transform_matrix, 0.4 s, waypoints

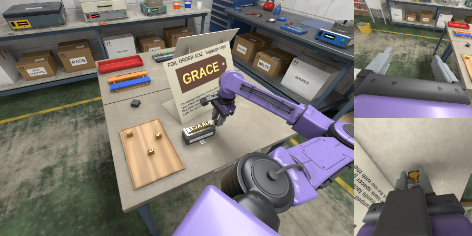R 284 -560 936, 7 -3 -100, -90 43 -8, 30. L 420 334 1236, 89 -29 -34, -35 -93 -12, 94. Base. Head -50 46. Camera 101 -61 1458, 45 -54 -71, -77 -64 0
right matrix: -0.428 -0.901 0.071 0.284 -0.904 0.427 -0.028 -0.560 -0.005 -0.076 -0.997 0.936; gripper: 0.030
left matrix: 0.283 -0.346 0.894 0.420 -0.224 -0.931 -0.289 0.334 0.933 -0.119 -0.341 1.236; gripper: 0.094
base: 0.000 0.000 0.000
head: -0.872 0.794

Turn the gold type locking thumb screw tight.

right matrix: -0.430 -0.899 0.076 0.281 -0.903 0.429 -0.032 -0.560 -0.004 -0.083 -0.997 0.936; gripper: 0.029
left matrix: 0.284 -0.346 0.894 0.422 -0.224 -0.931 -0.289 0.333 0.932 -0.118 -0.342 1.236
